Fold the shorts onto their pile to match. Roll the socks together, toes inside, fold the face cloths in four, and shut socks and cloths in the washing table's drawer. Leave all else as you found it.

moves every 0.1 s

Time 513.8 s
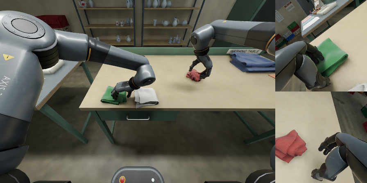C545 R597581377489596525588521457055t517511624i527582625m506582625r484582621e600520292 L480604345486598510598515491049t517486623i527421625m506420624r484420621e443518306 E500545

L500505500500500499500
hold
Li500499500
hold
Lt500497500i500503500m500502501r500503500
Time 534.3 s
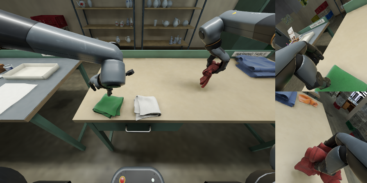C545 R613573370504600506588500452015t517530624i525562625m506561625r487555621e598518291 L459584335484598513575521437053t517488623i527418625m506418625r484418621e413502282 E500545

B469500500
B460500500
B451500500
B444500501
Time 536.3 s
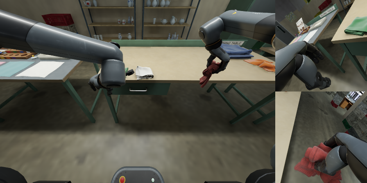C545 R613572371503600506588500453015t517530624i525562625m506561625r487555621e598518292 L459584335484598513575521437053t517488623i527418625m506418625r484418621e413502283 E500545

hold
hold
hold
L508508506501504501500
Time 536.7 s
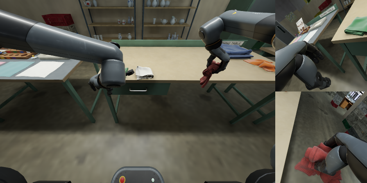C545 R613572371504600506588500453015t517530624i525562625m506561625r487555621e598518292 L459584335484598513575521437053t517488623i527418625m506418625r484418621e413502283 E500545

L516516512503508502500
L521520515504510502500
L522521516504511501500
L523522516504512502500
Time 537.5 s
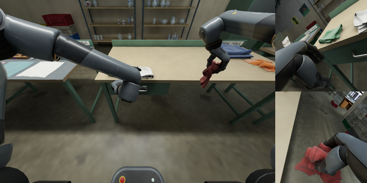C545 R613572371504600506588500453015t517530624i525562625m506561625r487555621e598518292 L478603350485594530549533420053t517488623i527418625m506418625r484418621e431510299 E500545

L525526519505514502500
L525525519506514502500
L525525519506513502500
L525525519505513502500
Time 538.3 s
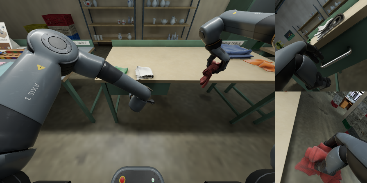C545 R613572371504600506588500453015t517530624i525562625m506561625r487555621e598518292 L500625367493588546513547413053t517488623i527418625m506418625r484418621e450527309 E500545

L517517514504509501500
L510510508502505501500
L502503502501502500500
L499499500
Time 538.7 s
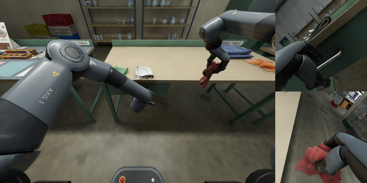C545 R613572371503600506588500453015t517530624i525562625m506561625r487555621e598518292 L505630371497587550505550414053t517488623i527418625m506418625r484418621e453532310 E500545

hold
hold
hold
L500503505501500500500
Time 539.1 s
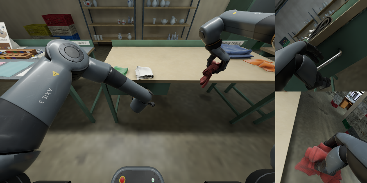C545 R613572371503600506588500453015t517530624i525562625m506561625r487555621e598518292 L505630371497586550505550414053t517488623i527418625m506418625r484418621e453532311 E500545

L501506510
L501508512501501500500
L501507512502501500500
L502507512502501500500
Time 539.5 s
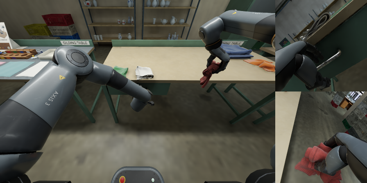C545 R613572371504600506588500453015t517530624i525562625m506561625r487555621e598518292 L505633376497585552504552415053t517488623i527418625m506418625r484418621e455535311 E500545

L502507512502501500500
L501508514502501500500
L500509515502500500500
L499511512
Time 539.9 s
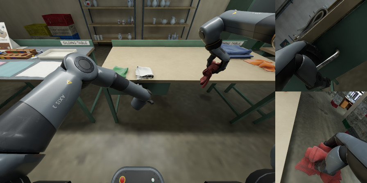C545 R613572371503600506588500453015t517530624i525562625m506561625r487555621e598518292 L506637383497584554504554416053t517488623i527418625m506418625r484418621e456541312 E500545

L499513507
L500511503
L500509501
L500508501
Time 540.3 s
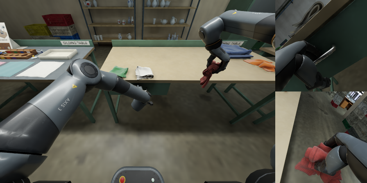C545 R613572371503600506588500453015t517530624i525562625m506561625r487555621e598518292 L506641384497584555504555416053t517488623i527418625m506419625r484418621e458545312 E500545

L500507501
L500504501m500498500
hold
Lm500497500
L499500501
L499500500
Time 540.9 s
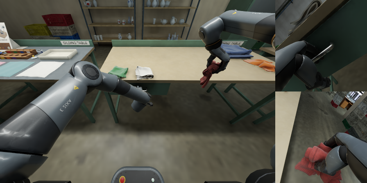C545 R613572371503600506588500453015t517530624i525562625m506561625r487555621e598518292 L506643384498584555504555416053t517488623i527418625m506419624r484418621e458547312 E500545

L499500498m500497500
L500501495m500497500
L500501493m500499500
L500501491m500501500
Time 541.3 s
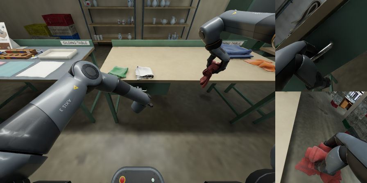C545 R613572371503600506588500453015t517530624i525562625m506561625r487555621e598518292 L506644382498584554504555416054t517488623i527418625m506416624r484418621e458547312 E500545

L500500489
L500500486499500500500
L500500483i500503500m500501500
L500500483499500500500i500504500
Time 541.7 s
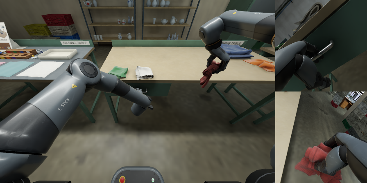C545 R613572371503600506588500453015t517530624i525562625m506561625r487555621e598518292 L506643376498584554504554416055t517488623i527416625m506417624r484418621e458545312 E500545

L500500483
L500500483499500500500i500504500
L501501483498500500500i500505500
L501501484
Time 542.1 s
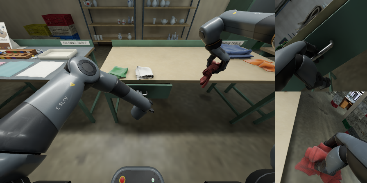C545 R613572371503600506588500453015t517530624i525562625m506561625r487555621e598518292 L506643369497585552504552415054t517488623i527417625m506418625r484418621e457543312 E500545

L500500488
Li500505500
hold
hold
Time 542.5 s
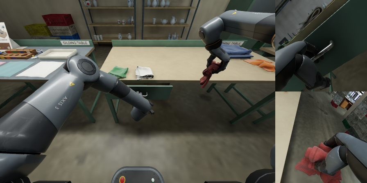C545 R613572371503600506588500453015t517530624i525562625m506561625r487555621e598518292 L506643367497585552504552415053t517488623i527419625m506418625r484418621e457542312 E500545

L500501492
L500501485499500500500
L500501481
L500500480
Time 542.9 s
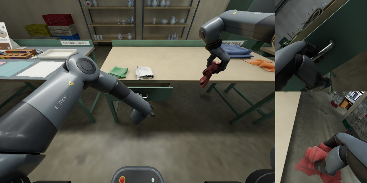C545 R613572371503600506588500453015t517530624i525562625m506561625r487555621e598518292 L506643361498586551504551414054t517488623i527418625m506418625r484418621e457542312 E500545

L500501478
L500501477499500500500
L500501477
L500501477
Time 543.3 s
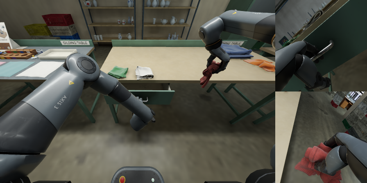C545 R613572371503600506588500453015t517530624i525562625m506561625r487555621e598518292 L505643352498586550504550414054t517488623i527418625m506418625r484418621e458541312 E500545

L500501476
L500501476499500500500i500505500
L501501476
L501501477
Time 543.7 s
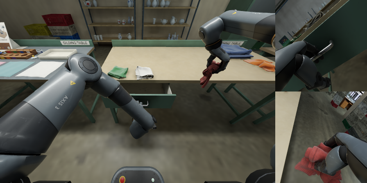C545 R613572371504600506588500453015t517530624i525562625m506561625r487555621e598518292 L505643343498587550505550413053t517488623i527418625m506418625r484418621e460541311 E500545

L500501477499499500500
L500501478
L500501480
L500501483
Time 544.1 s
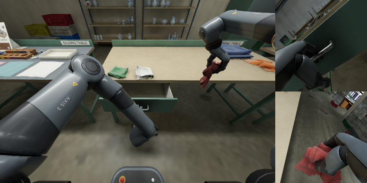C545 R613572371503600506588500453015t517530624i525562625m506561625r487555621e598518292 L505643334497587549506549413053t517488623i527418625m506418625r484418621e462542311 E500545

L500501489
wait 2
Li500503500
L500500499
L500500493499500500500i500502500
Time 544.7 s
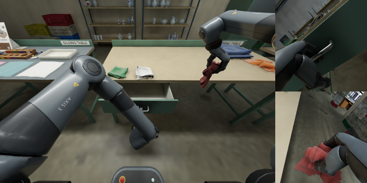C545 R613572371503600506588500453015t517530624i525562625m506561625r487555621e598518292 L505643332497587549505549413053t517488623i527419625m506418625r484418621e462542311 E500545

L500500487
L500500484
L500500483
L500500483499500500500
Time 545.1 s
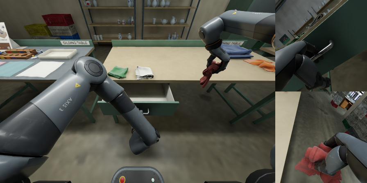C545 R613572371503600506588500453015t517530624i525562625m506561625r487555621e598518292 L505643326497588548506548412053t517488623i527418625m506418625r484418621e464543311 E500545

L500500484
L500500490
hold
hold
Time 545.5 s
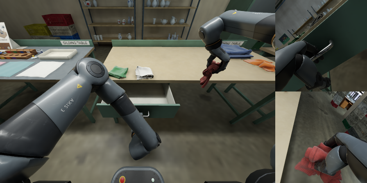C545 R613572371503600506588500453015t517530624i525562625m506561625r487555621e598518292 L505643322497588547506547412053t517488623i527419625m506418625r484418621e465544311 E500545

hold
L500500493i500502500
L500500486
L500501483499501500500
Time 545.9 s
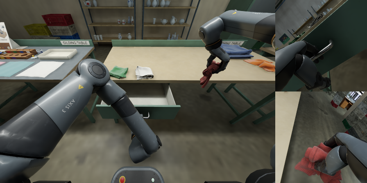C545 R613572371504600506588500453015t517530624i525562625m506561625r487555621e598518292 L505643319497588547506547412053t517488623i527418625m506418625r484418621e466544310 E500545

L500500483i500503501
L500500484499500500500
L500500485
L500501490
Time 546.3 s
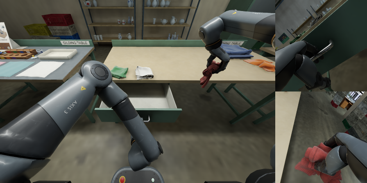C545 R613572371503600506588500453015t517530624i525562625m506561625r487555621e598518292 L505643313497589546505546411054t517488623i527417625m506418625r484418621e467546310 E500545

hold
Li500504499
hold
L500498499
L500488500
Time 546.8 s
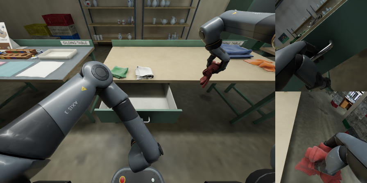C545 R613572371503600506588500453015t517530624i525562625m506561625r487555621e598518292 L505642312497589545505545411053t517488623i527420624m506418625r484418621e468546310 E500545

L500478502i500502500e492483501
L500473502500499500500i500499500
R499500499500499500500 L498472501499497500500i500498500e494473498
R496501498 L494471498497495500500i500497500e499464494
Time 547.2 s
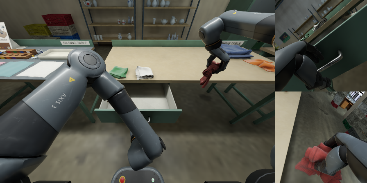C545 R613573370503600506589500453015t517530624i525562625m506561625r487555621e599518292 L505630312496590544508544411053t517488623i527420624m506418625r484418621e465537310 E500545

R494501496500498500500 L490470495496494499500e498460491
R491500493 L485470494496493499500e488465492
R489501491500498500500 L479472494496493500500
R487501491500498500500 L477473495496492499500
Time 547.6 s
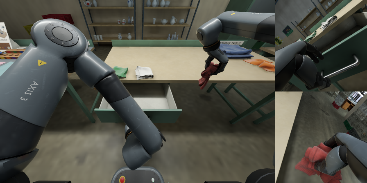C545 R609573367503600506590500456015t517530624i525562625m506561625r487555621e600517290 L497617310493592538518538409053t517488623i527418624m506418625r484418621e459521307 E500545

R485502491500498500500 L476475498496491499500
R485502490500497501500 L475476502496491499500
R484502489500496501500 L474477505497490498500
R482503488500496501500 L471478508497489497500
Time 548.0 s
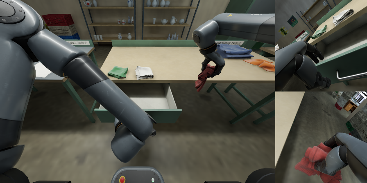C545 R602574363502600507592501460015t517530624i525562625m506561625r487555621e602516287 L486607310491594532532533411053t517488623i527418624m506418625r484418621e443512303 E500545

R480503487500496500500 L468479511497488497500
R478503485500496500500 L467480513497488498500
R477504484500496501500 L466481516498489498500
R477504484499496501500 L466482517497489498500
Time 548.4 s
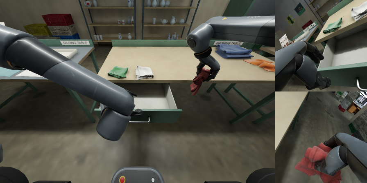C545 R593576357502600508594501465015t517530624i525562625m506561625r487555621e605514284 L473599316490596526547528416053t517488623i527418624m506418625r484418621e421506292 E500545

R476504483499495501500 L467483518497488497500
R474504483500495501500 L468484519497488497500
R474504483500496501500 L470485519498489498500
R475504483500496500500e498495499 L473486520499490498500
